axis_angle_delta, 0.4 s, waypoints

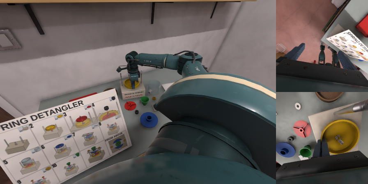R 466 -489 96, 0 0 -100, 79 -61 0, 3. L 464 230 390, 0 0 -100, 0 -100 0, 110. Base. Head -51 41. Camera 82 -65 550, 47 -58 -66, -78 -63 0

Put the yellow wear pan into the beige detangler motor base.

right position: 0.0 0.0 -0.3; rotation: -0.57 -0.79 -0.21 0.1; gripper: 0.0
base: 0.0 0.0 0.0
head: 0.2 -0.1
